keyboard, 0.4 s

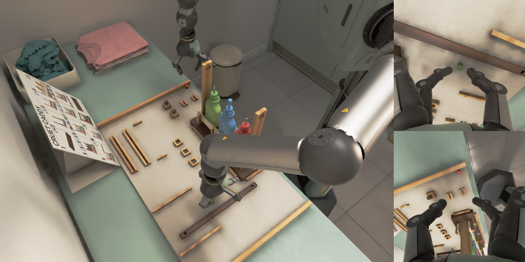R -42 794 913, -1 100 -1, 94 1 34, 51, tips 0 -35 145, 23 100 132, 0 34 147, -23 102 129. L 45 904 395, 2 100 1, -64 2 -77, 27, tips 0 24 145, 23 -103 129, 0 -21 146, -23 -102 130. Base. Camera 949, -1 80 60, 100 1 0

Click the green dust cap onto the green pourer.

L> a1 f13 x10 thumb 0 -4 1 index 0 0 -1 middle 0 4 1
